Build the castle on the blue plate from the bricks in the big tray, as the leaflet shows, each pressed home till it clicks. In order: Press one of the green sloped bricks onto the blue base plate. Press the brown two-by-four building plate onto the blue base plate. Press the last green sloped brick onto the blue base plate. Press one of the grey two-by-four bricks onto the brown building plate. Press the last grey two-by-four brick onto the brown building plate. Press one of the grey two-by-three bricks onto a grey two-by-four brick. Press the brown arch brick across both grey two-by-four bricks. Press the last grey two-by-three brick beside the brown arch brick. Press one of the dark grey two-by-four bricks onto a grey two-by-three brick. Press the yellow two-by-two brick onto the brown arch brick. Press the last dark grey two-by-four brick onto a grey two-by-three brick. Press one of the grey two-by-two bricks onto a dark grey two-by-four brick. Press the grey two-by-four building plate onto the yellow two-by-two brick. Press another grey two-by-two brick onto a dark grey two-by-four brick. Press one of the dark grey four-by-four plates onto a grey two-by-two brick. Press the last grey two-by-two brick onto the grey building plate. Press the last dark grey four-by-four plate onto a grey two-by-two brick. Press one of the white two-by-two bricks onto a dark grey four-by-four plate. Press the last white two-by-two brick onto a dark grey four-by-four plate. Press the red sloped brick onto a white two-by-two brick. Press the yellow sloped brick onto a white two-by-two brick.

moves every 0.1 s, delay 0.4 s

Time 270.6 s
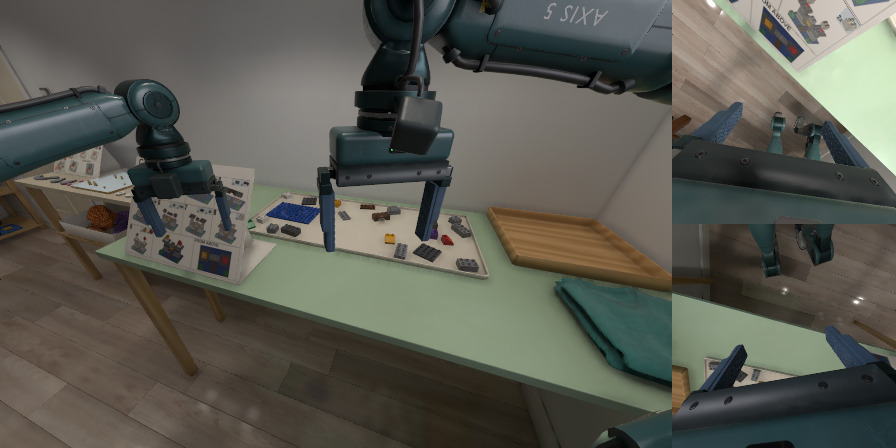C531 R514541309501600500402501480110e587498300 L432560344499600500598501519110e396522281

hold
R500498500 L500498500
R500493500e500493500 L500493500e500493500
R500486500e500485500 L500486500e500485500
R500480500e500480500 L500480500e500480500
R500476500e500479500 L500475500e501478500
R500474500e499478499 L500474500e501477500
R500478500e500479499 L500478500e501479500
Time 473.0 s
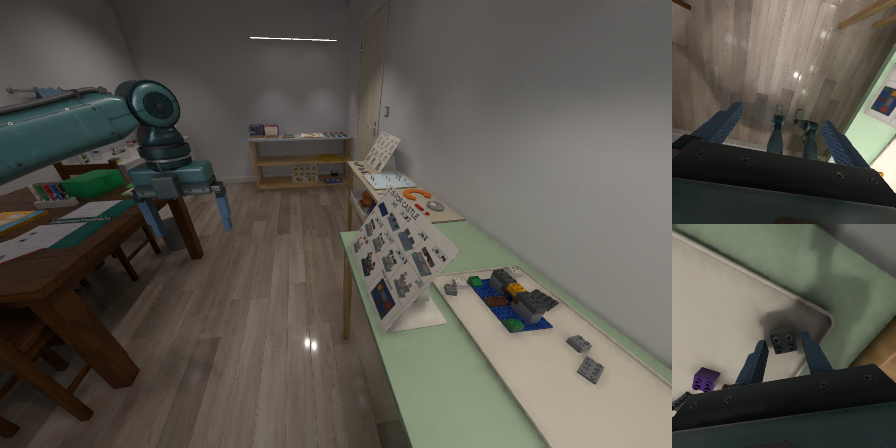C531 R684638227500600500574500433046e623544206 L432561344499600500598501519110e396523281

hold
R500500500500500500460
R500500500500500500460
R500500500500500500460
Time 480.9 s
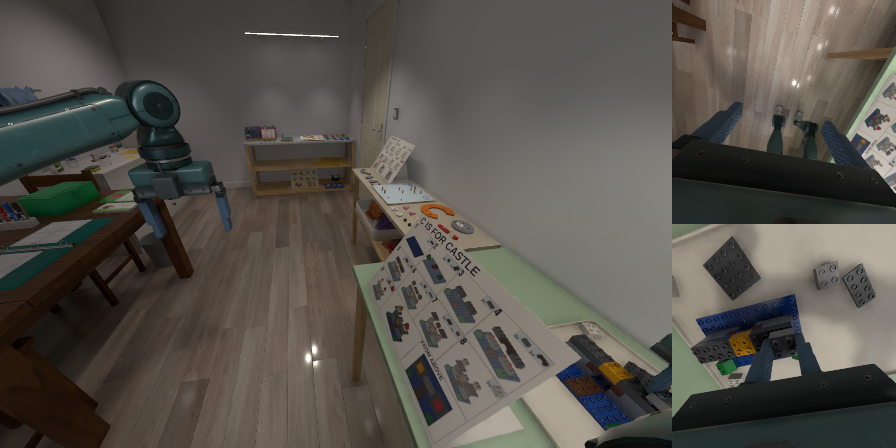C531 R650622299498600500513500401030e631526239 L432561344499600500598501519110e396523281

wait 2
R499501501500499500500
R499501502
R499501501500499500500
R500502500
R500504500
R500507500
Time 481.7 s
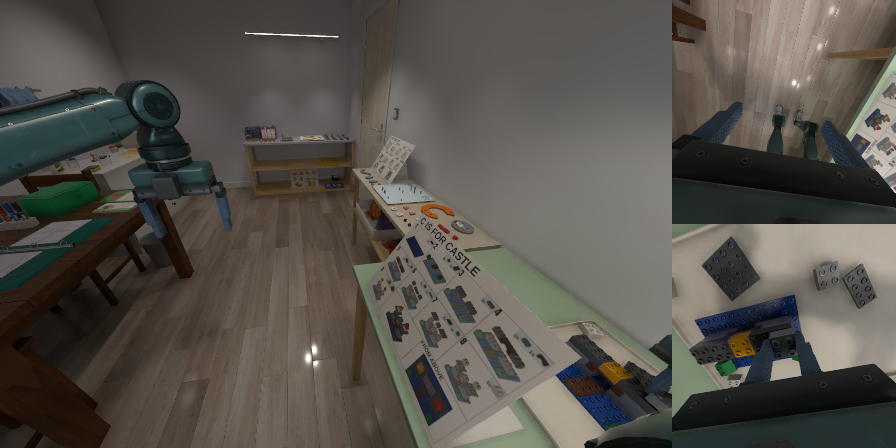C531 R650623299499600500513500401030e631526240 L432561344499600500598501519110e396523281

R500509500
R500510500
hold
hold
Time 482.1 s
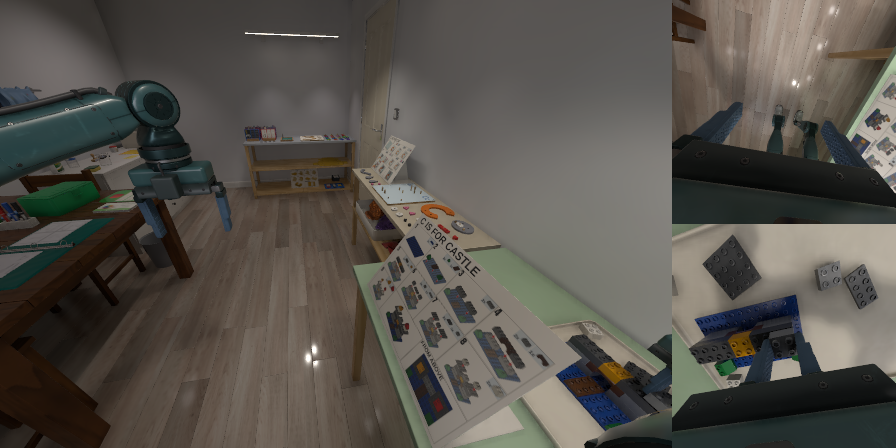C531 R650623299499600500514500401030e632526240 L432561344500600500598501519110e396523281

R500505500
R500502500
R500501500
hold
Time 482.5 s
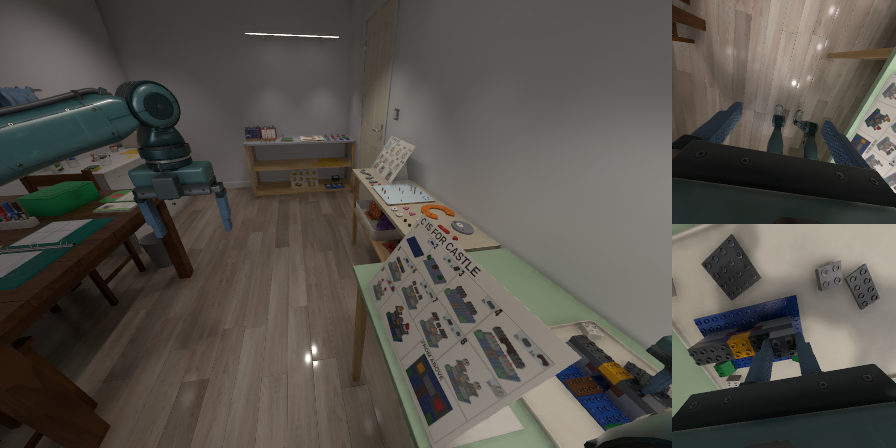C531 R650624299499600500514500401030e632527241 L432561345500600500598500519110e397523281

hold
R500501500500500500516
hold
hold
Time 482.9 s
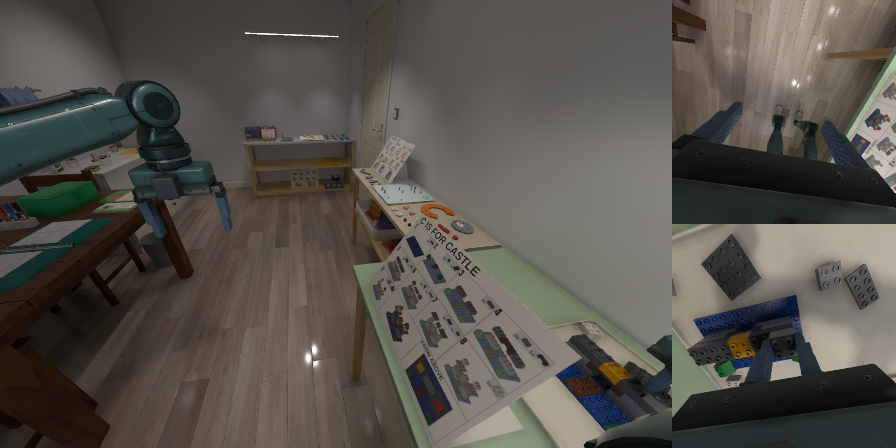C531 R650624299499600500514500401030e632526240 L432561344499600500598501519110e396523281

hold
R500498500e500502496
R500493500500500499500
R501487499501499499500
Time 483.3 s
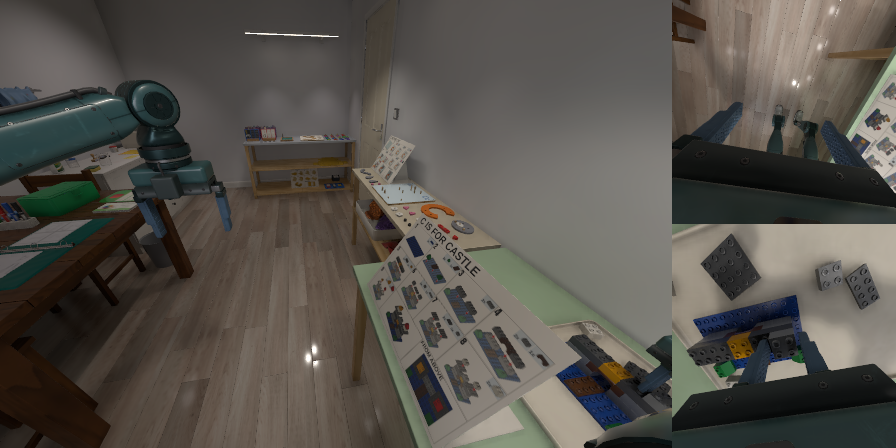C531 R650624299499600500514500401046e631526240 L432561344499600500598501519110e396523281

R503483493501497499500
R505483486500495499500
R509492473500490500500
R514501461500486500500
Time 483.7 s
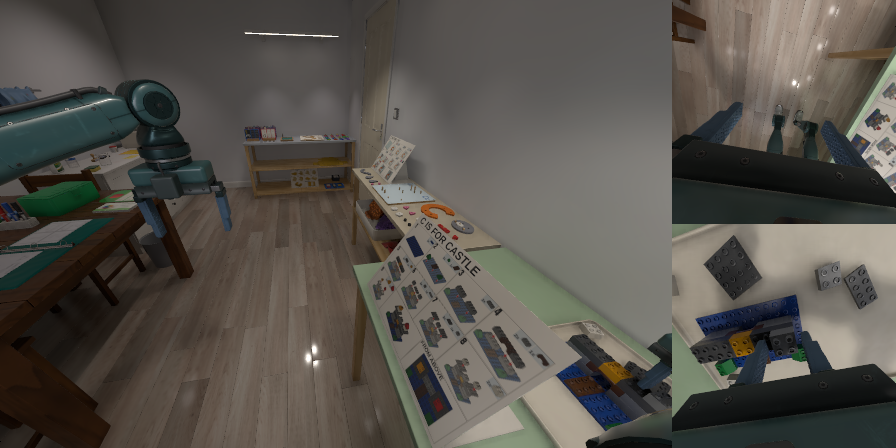C531 R650621299500600500514500401046e631525238 L432560344499600500598501519110e396523281

R517507455500484500500e493497474
R517511453499483500500e494501475
R515518456499484500500e496505481
R513523463500486500500e498508487
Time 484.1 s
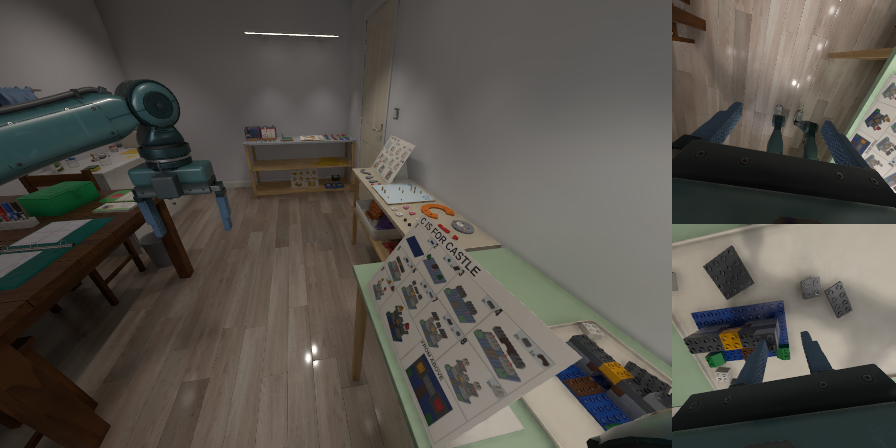C531 R653617290501600501526500403046e629522232 L432561344499600500598501519110e396523281

R509524476500490500500e501511494
R504521489500495500500
R502517496499498500500
R501511499
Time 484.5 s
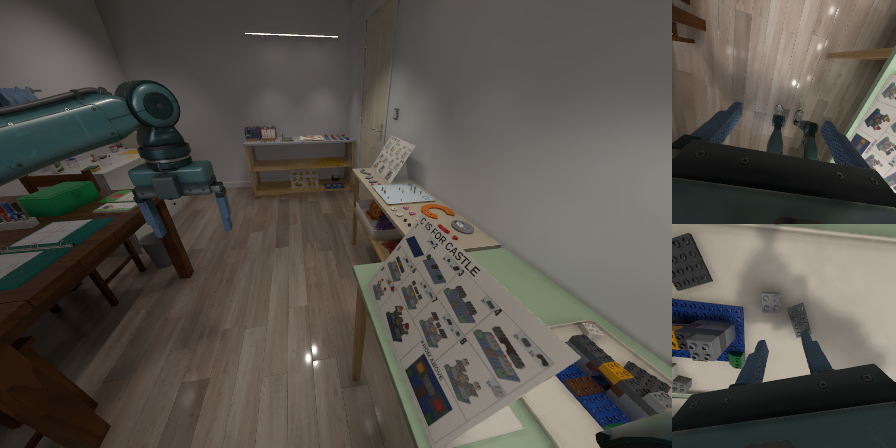C531 R660623271500600500549500413046e627521222 L432561344500600500598501519110e396523281

R500505500
R500502500
hold
hold
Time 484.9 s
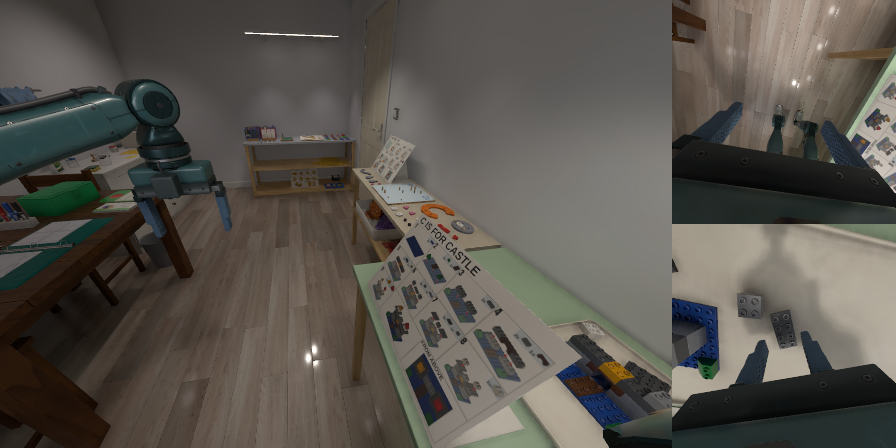C531 R662632266500600500555500416046e628526222 L432560344499600500598501519110e396523281

hold
R500506500
R500513500
R500517500500499500500
R500516500
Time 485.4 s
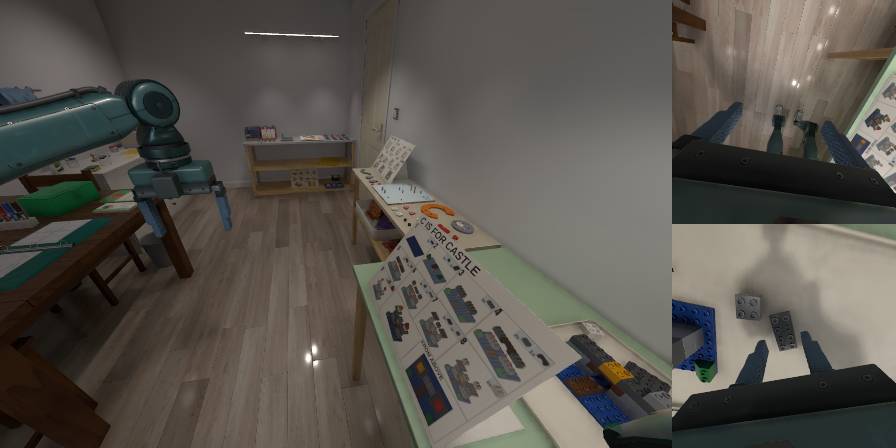C531 R662633266500600500555500416046e628526222 L432560344499600500598501519110e396523281

R500511500
R500506500
hold
hold
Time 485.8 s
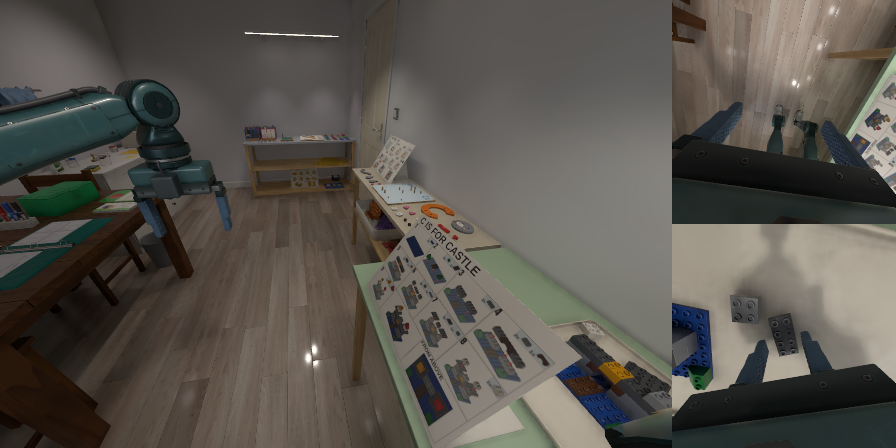C531 R662638266500600500555500417046e629529225 L432560344499600500598501519110e396523281

hold
R500500500500500500460
R500500500500500500460
R500500500500500500460
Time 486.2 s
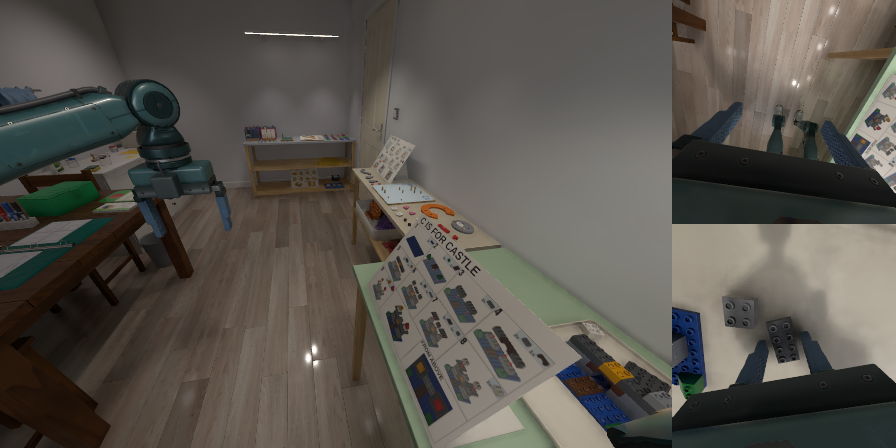C531 R662641266500600500555500417046e630530226 L432560344499600500598501519110e396523281

R500500500500500500467
hold
hold
R500496500
R500488501
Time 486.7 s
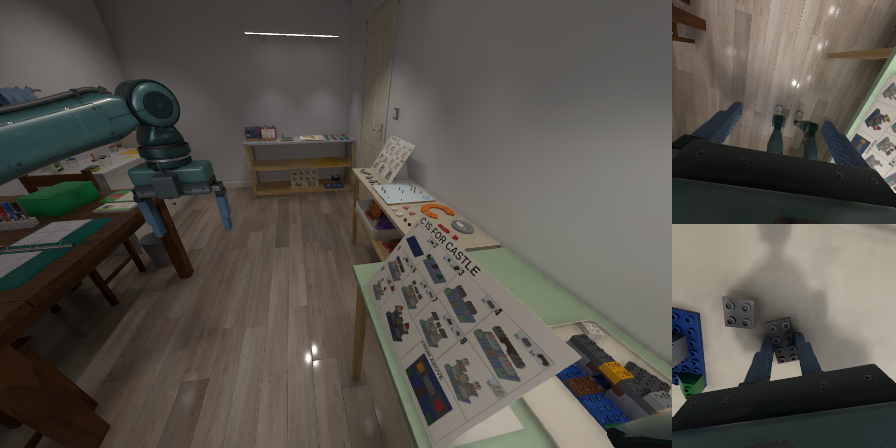C531 R662641266500600500555500417031e630530226 L432560344499600500598501519110e396523281

R499478503500497500500e495491489
R498467507500492500500e493488486
R496464514500488500500
R493467522500484500500
R491473528500482500500
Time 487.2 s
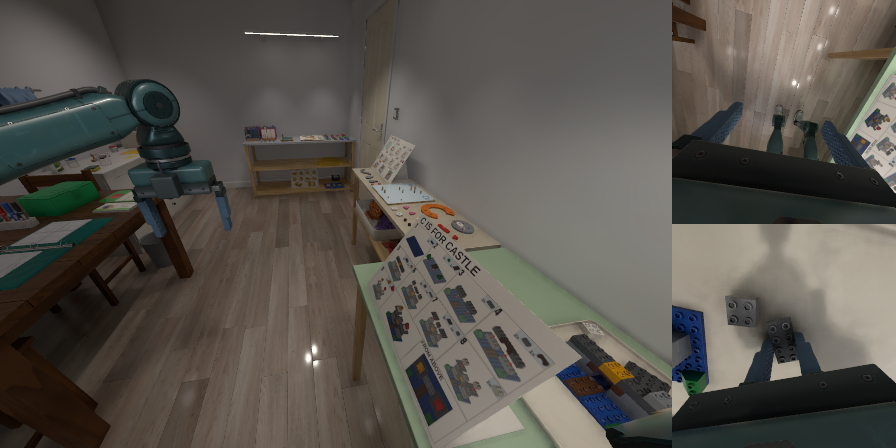C531 R662638266500600500555500417031e629529225 L432560344499600500598501519110e396523281

R491480529500482500500
R491486530500482501500
R491488531500481501500e505507510
R491489531500481500500
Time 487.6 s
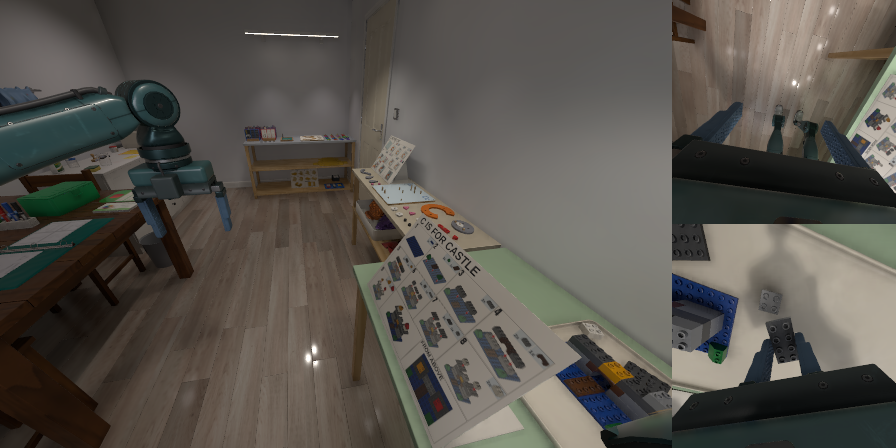C531 R660622274501600500572500430031e627523222 L432561344499600500598501519110e396523281

R491489531500482500500
R492489530500482500500
R491489530500482500500
R491491530500482500500
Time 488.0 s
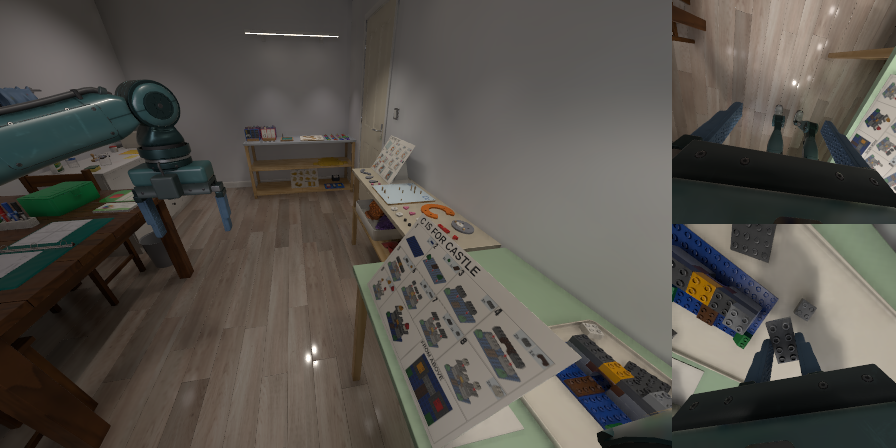C531 R656616285500600500587500450031e628524226 L432561344499600500598501519110e396523281

R491494531500482500500
R491502529500482500500
R492512527500483500500
R495519521501487499500
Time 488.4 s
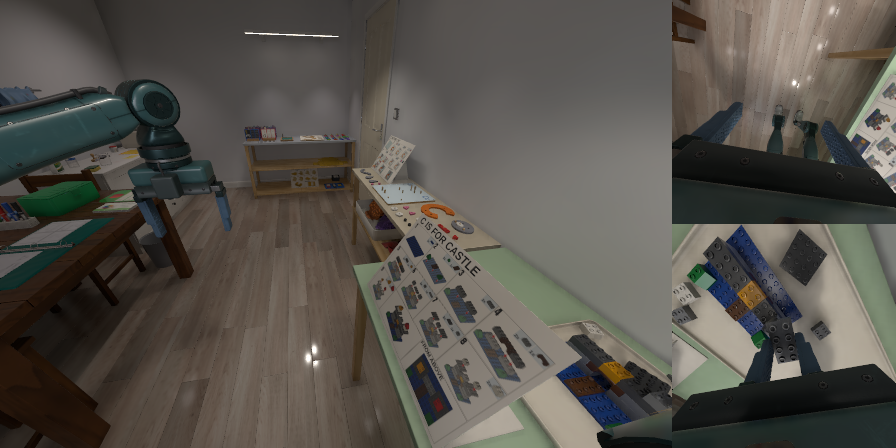C531 R652611299500600500597500477031e631527233 L432560344499600500598501519110e396523281

R497522512501491499500
R498520504500495500500
R500515501
R500509500
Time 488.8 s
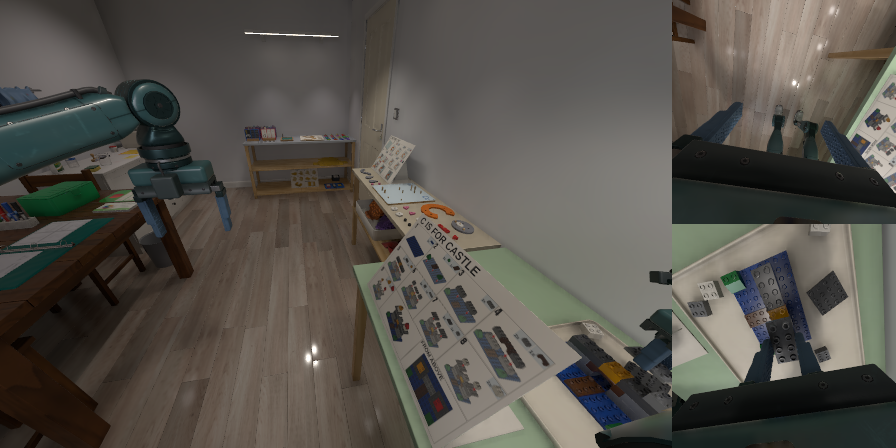C531 R648613313500600500600500507031e633533245 L432560344499600500598501519110e396523281

hold
hold
hold
hold
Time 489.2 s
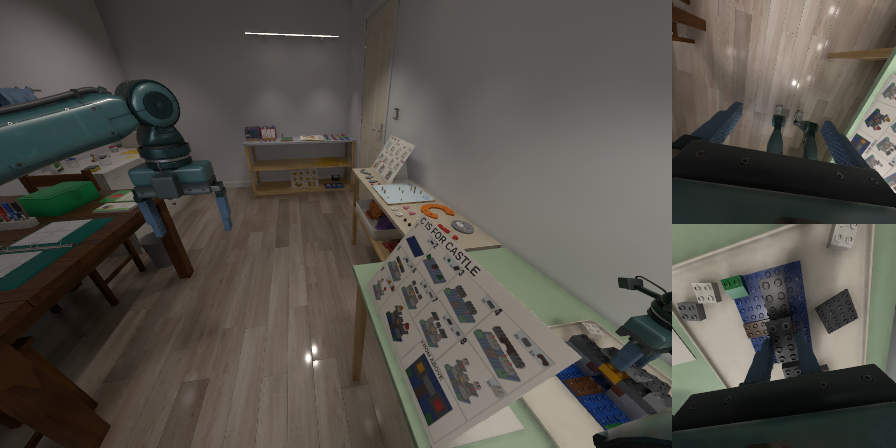C531 R647620315500600500599500514031e633535247 L432560344499600500598501519110e396523281

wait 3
R501504500
R502508500
R501508500
R501504500
R500501500
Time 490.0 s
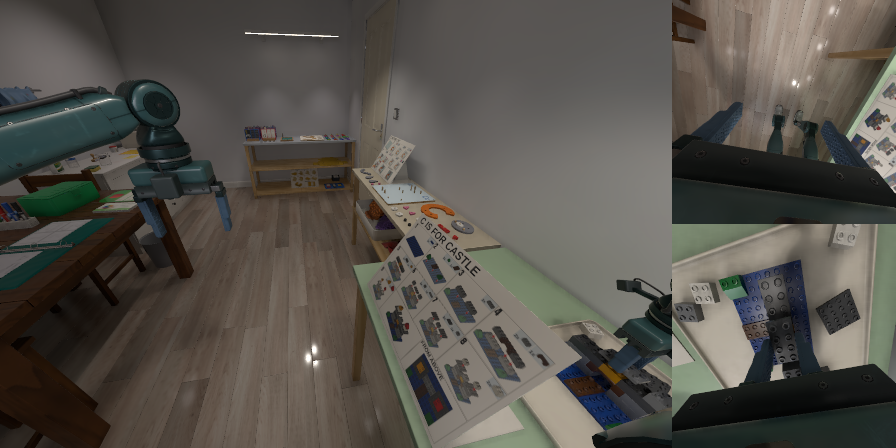C531 R647621315500600500599500513031e633535248 L432560344499600500598501519110e396523281

R500501500
hold
hold
hold
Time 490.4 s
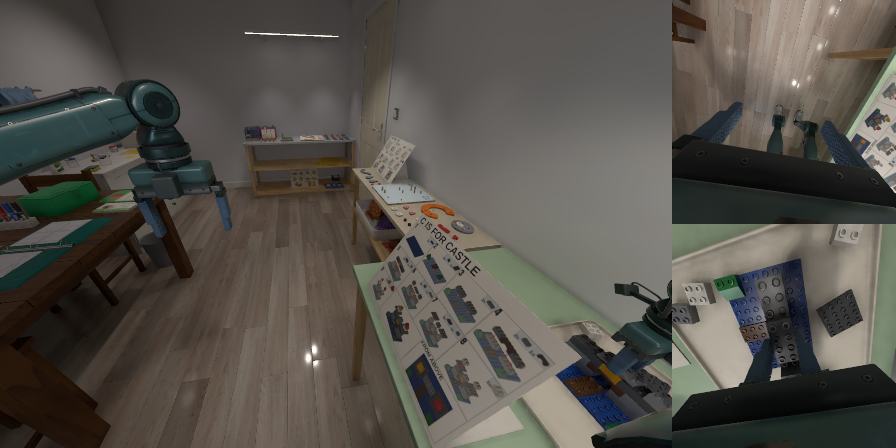C531 R648624315500600500599500513031e633535249 L432560344499600500598501519110e396523281

R500505500
R500510500
R500513500
R500516500
hold
R500512500
R500507500
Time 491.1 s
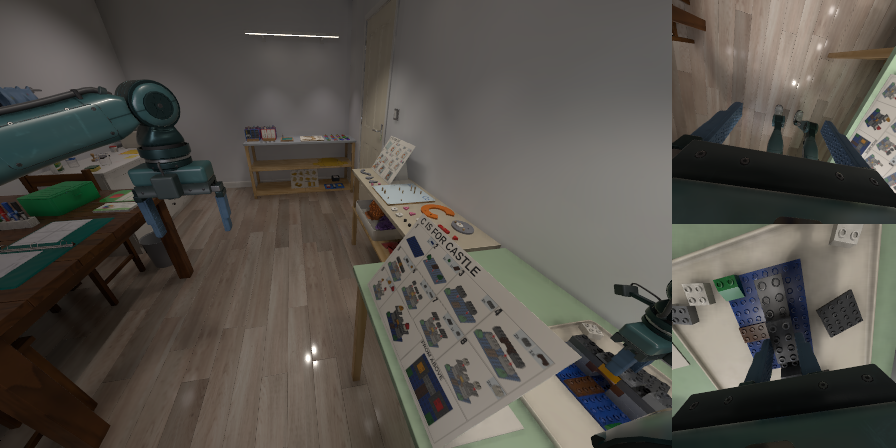C531 R648625315501600501599499513031e634536250 L432561345500600500598500519110e397523281

R500502500
R500500500
hold
hold
hold
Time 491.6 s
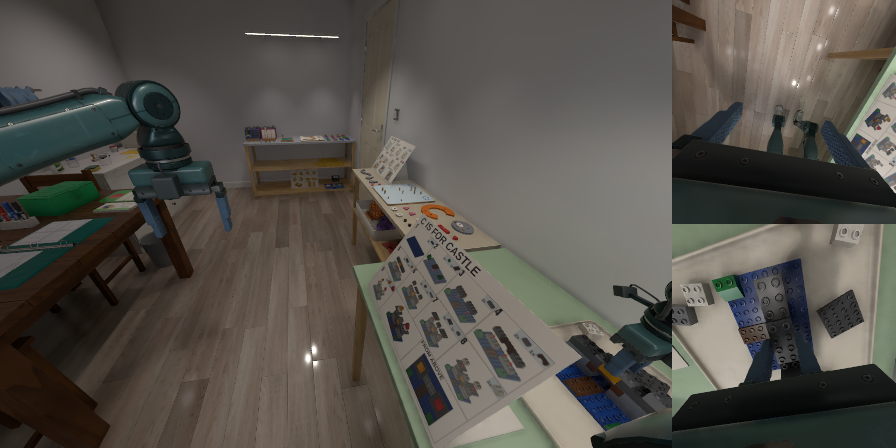C531 R648625315501600501599499513031e634536250 L432561345500600500598500519110e396523281

R500500500500499500515
hold
hold
hold
R500497500499501501500e500502497
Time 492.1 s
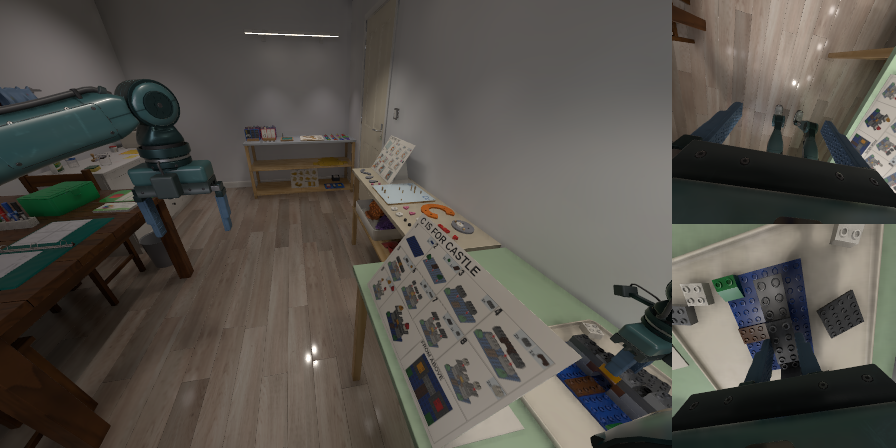C531 R648625315501600501599499513031e633535249 L432560344499600500598501519110e396523281

R499490500e500501495
R496483502500501500500e500498494
R490478503500502500500
R482480504500504500500
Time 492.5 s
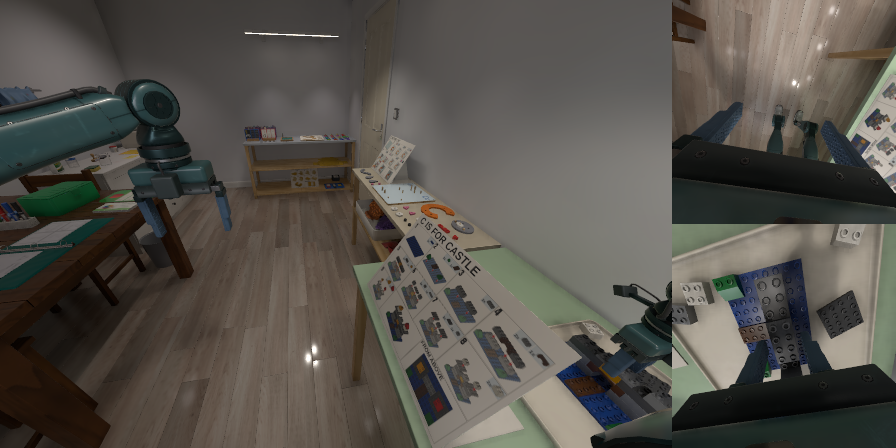C531 R648625315500600501599500514046e633536249 L432560344499600500598501519110e396523281

R473488506500506500500
R465499509500506500500
R459509510500507500500
R456516511500508500500
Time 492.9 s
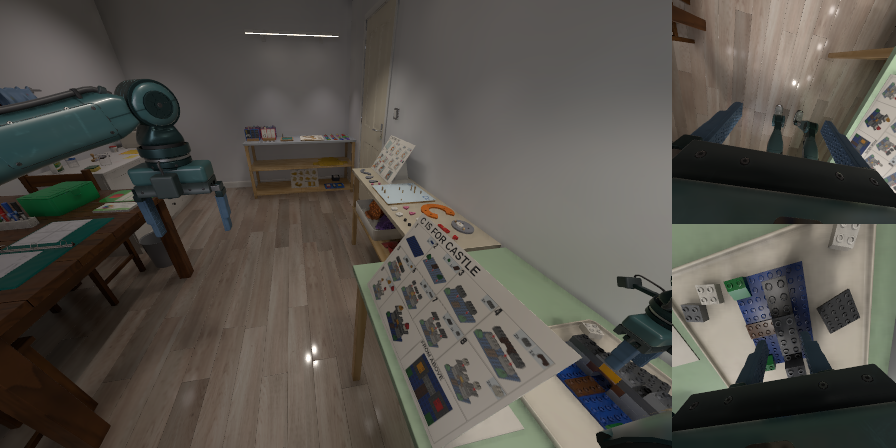C531 R645618315500600500599500512046e633535247 L432560344499600500598501519110e396523281

R456518511500508501500
R458518510500508501500
R460519509500508500500
R467519508500506500500
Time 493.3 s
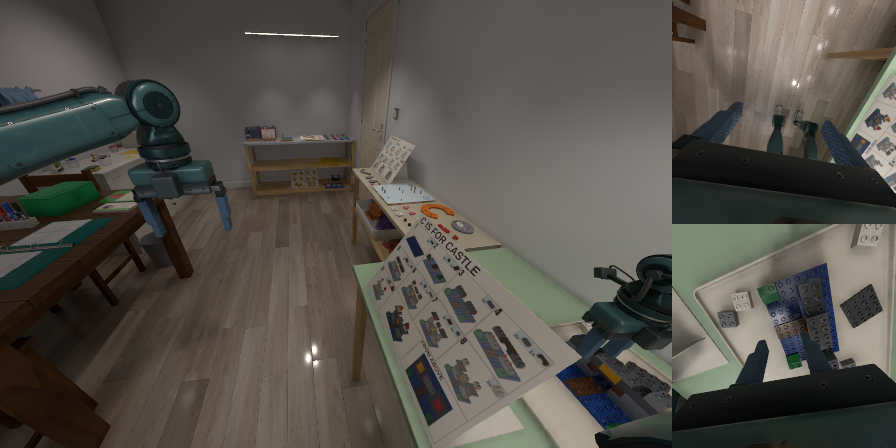C531 R631617319500600500600500502046e633535248 L432560344499600500598501519110e396523281

R478518505500504501500
R489516502
R497512501500501500500
R499507501
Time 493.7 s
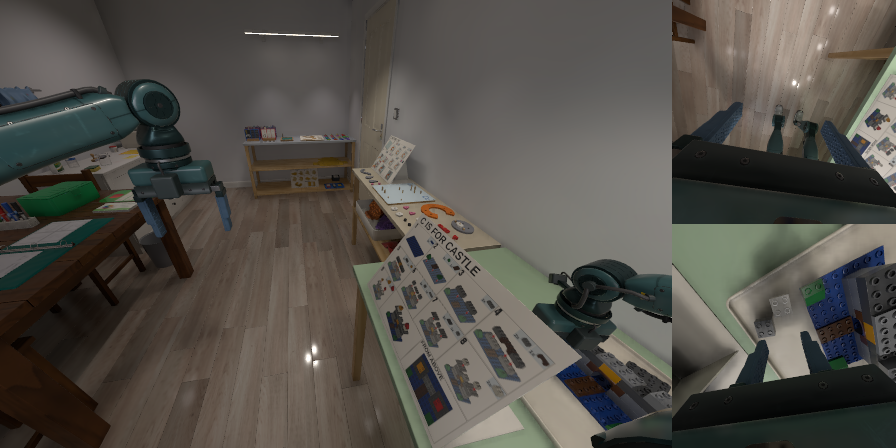C531 R610626324500600500599500489046e633542259 L432560344499600500598501519110e396523281

R500503500
hold
hold
hold
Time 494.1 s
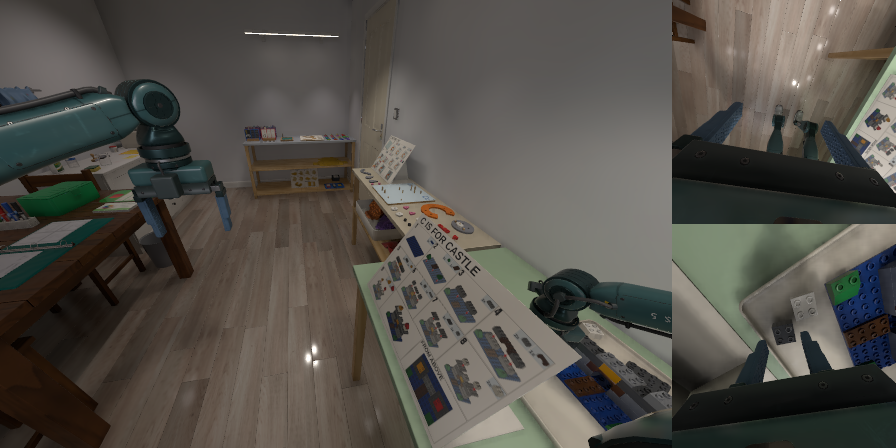C531 R605632325500600500599500486046e632545262 L432560344499600500598501519110e396523281

hold
R501507500
R501513500
R500515500
R500512500
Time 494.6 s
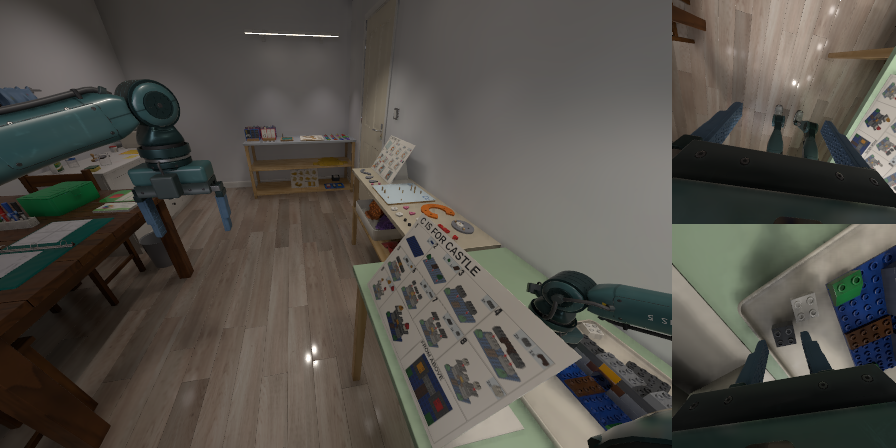C531 R605633325500600500599500486046e632545262 L432560344499600500598501519110e396523281

R500508500
R500504500
R500502500
hold
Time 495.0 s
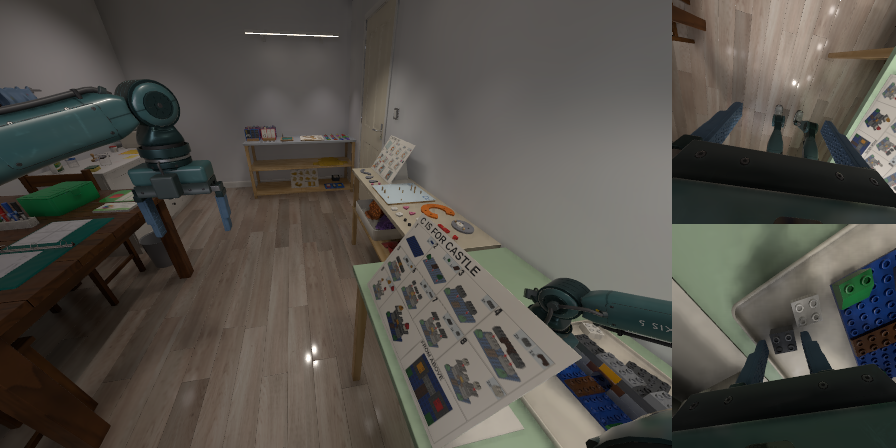C531 R606638324500600500599500486046e632546264 L432560344499600500598501519110e396523281

hold
hold
R500500500500500500460
R500500500500500500460
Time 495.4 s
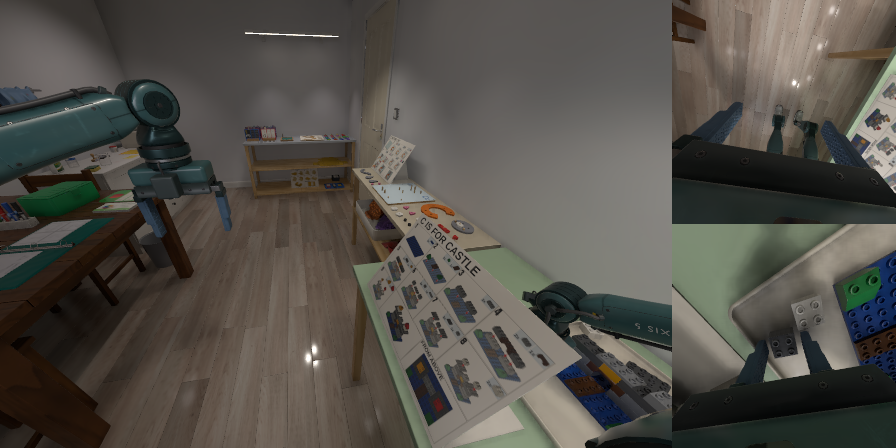C531 R606640324500600500599500486046e631547264 L432560344499600500598501519110e396523281

R500500500500500500460
R500500500500500500463
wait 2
R500496501
R500490501
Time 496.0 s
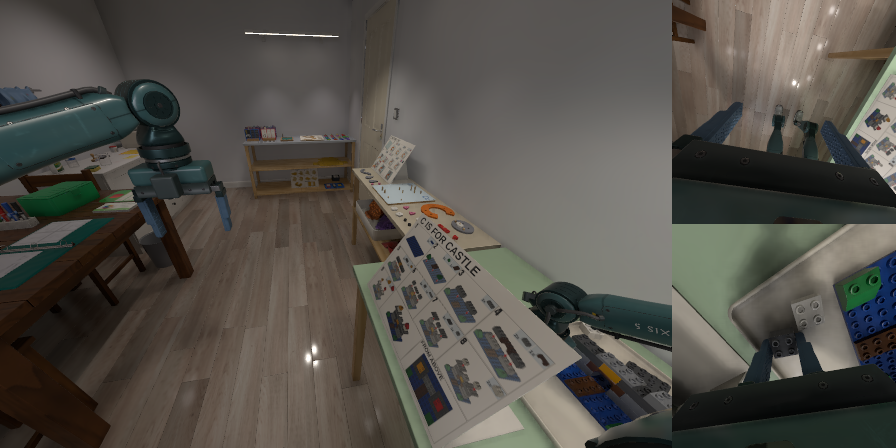C531 R606640324500600500599500486031e631547264 L432560344499600500598501519110e396523281

R501480500
R501470499
R506464500500498500500
R515463502500496500500
R525469504500495500500
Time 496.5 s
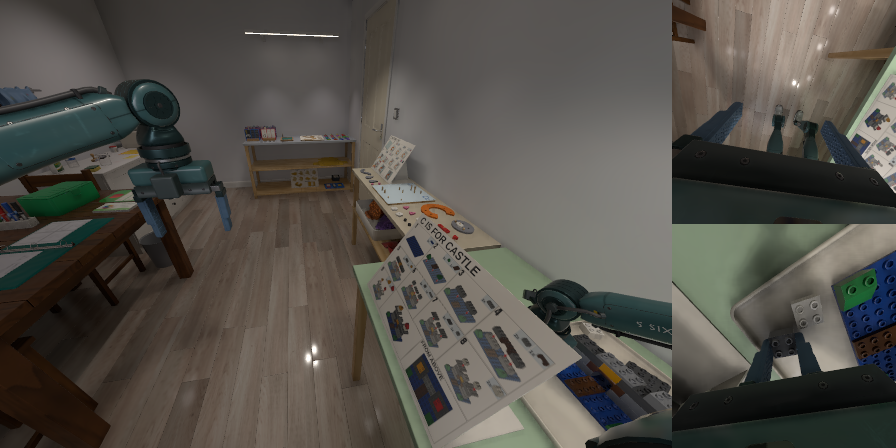C531 R606638325500600500599500486030e632546264 L432560344499600500598501519110e396523281

R536478506500493500500
R544486507499491500500
R547492507499491500500
R548497507500491499500
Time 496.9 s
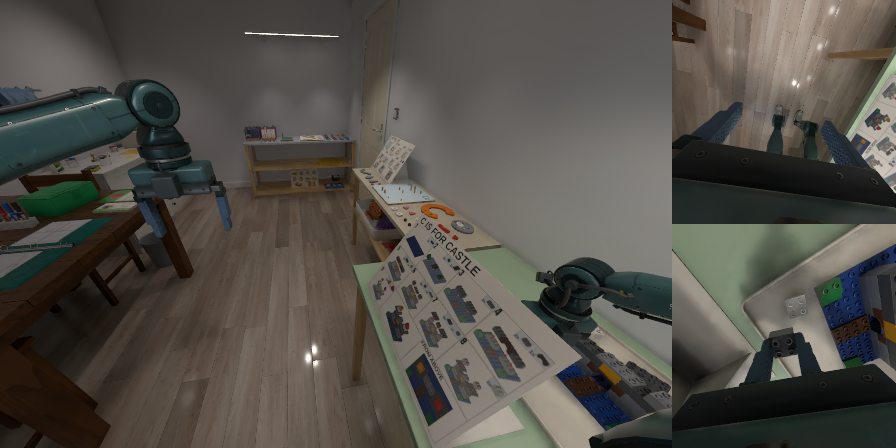C531 R609623325500600500599500489030e633541258 L432560344499600500598501519110e396523281

R547500507500491499500
R540503506500492499500
R526508504501495499500
R515511502501497499500
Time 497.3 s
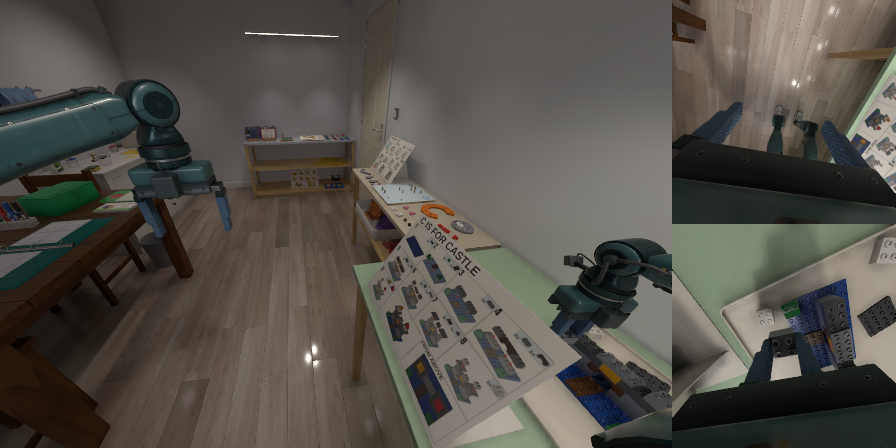C531 R630615328499600500600501503030e633540257 L432560344499600500598501519110e396523281

R506511500
R501508500
hold
R500501500
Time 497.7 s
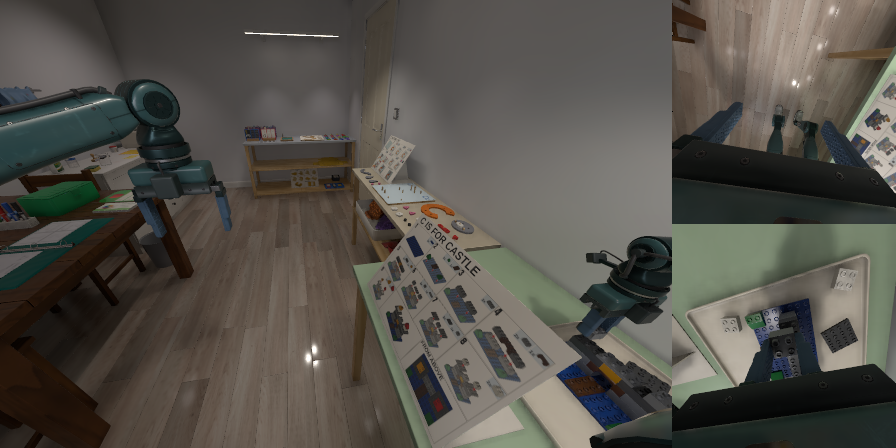C531 R644617331500600500599500512030e632541259 L432560344499600500598501519110e396523281

hold
hold
hold
hold
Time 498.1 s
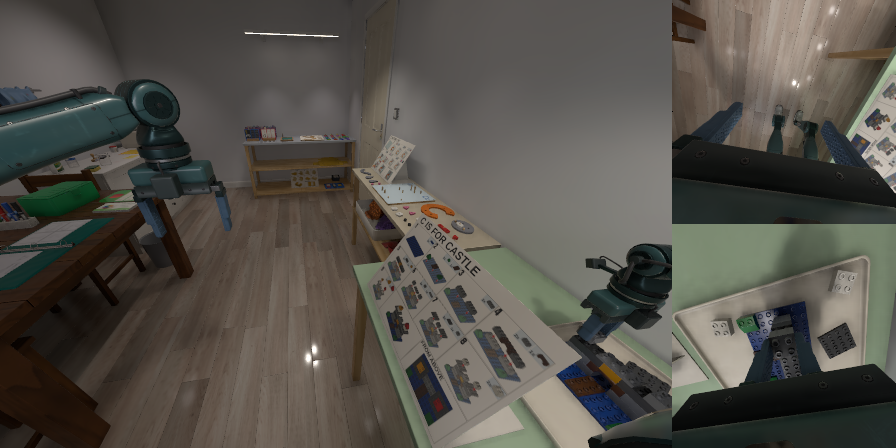C531 R646620331500600500599500513030e632542260 L432560344499600500598501519110e396523281

hold
R499504499499500501500
R499507499
R500507499500499501500
R500504500
R500501500500500500500
R500501500
hold
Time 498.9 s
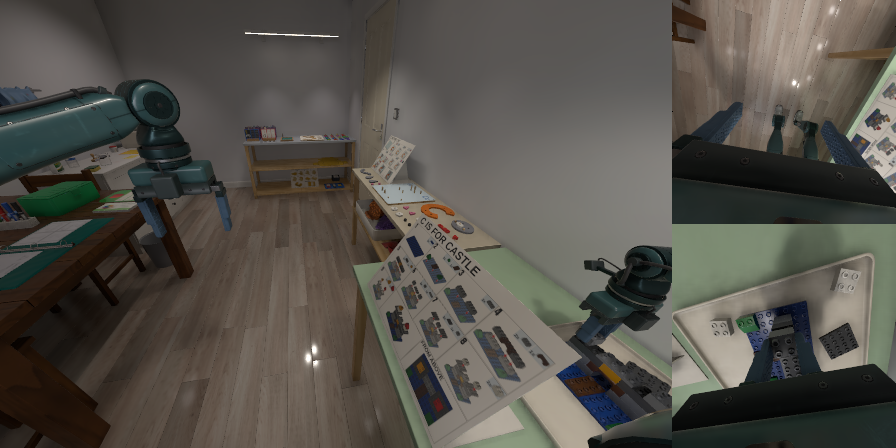C531 R645622331499600499599501513030e632543261 L432560344499600500598501519110e396523281

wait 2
R500504500
R500507500
R500509500
R500511500
hold
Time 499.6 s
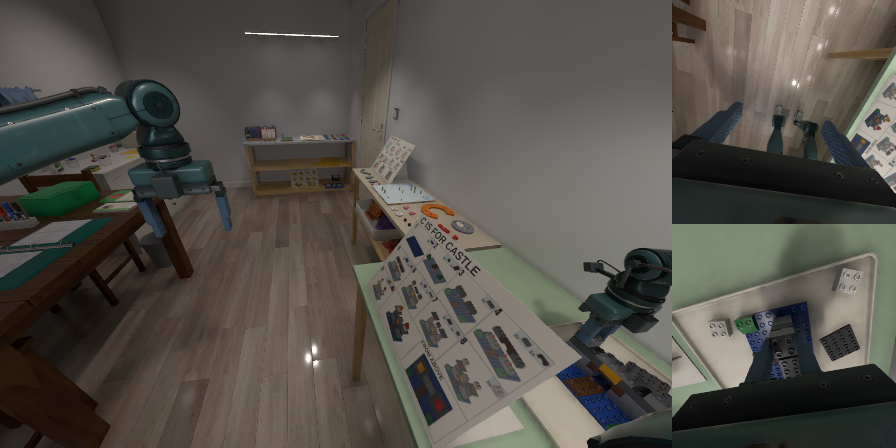C531 R645623330499600500599501514030e632543261 L432560344499600500598501519110e396523281

hold
R500505500
R500501500
hold
hold
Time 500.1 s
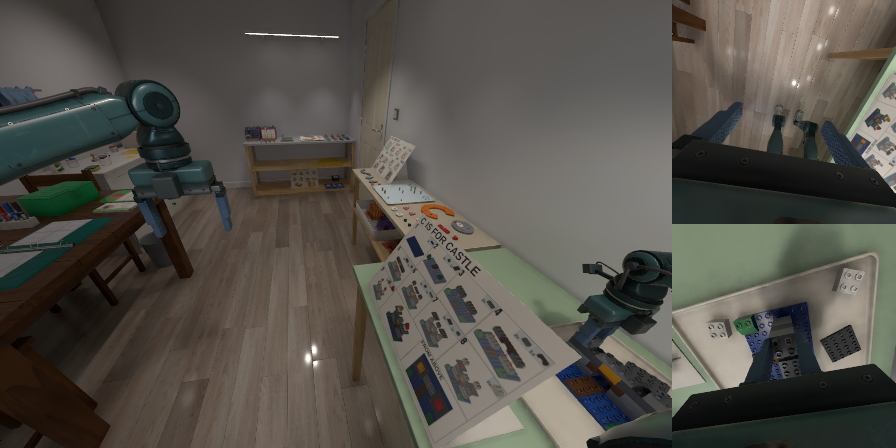C531 R646624331499600500599501514030e633544262 L432561345500600500598500519110e396523281

hold
hold
R500501500499500500540
R500501500499500500540
R500500500500500500540
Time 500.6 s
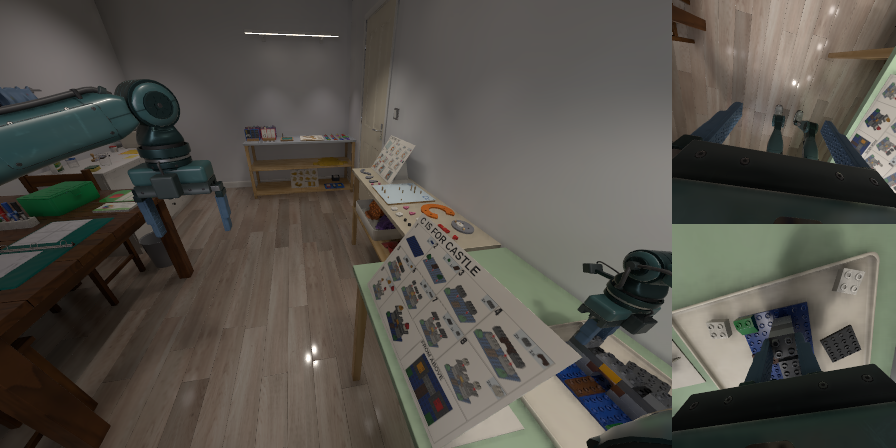C531 R646624331499600500599501514030e632543261 L432560344499600500598501519110e396523281

R500499500500500500537
hold
hold
hold
hold
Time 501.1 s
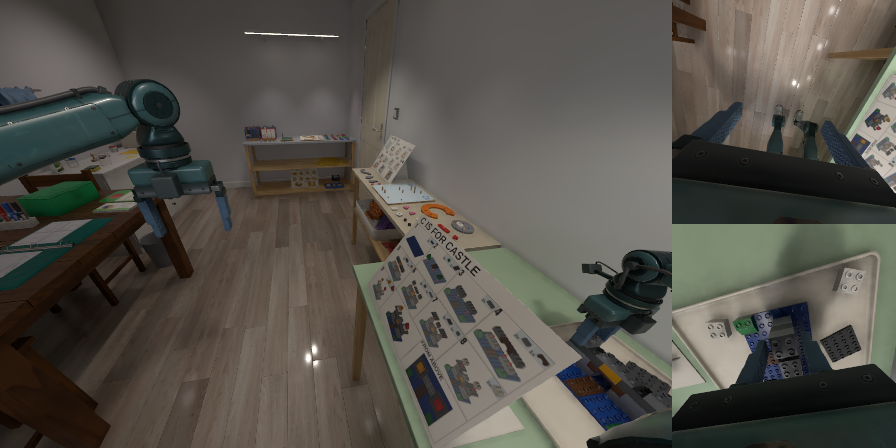C531 R645624330499600499599501514050e632543261 L432560344499600500598501519110e396523281

R500498500500501500500
R501495499501503500500
R504489498501507499500
R508483496500512499500
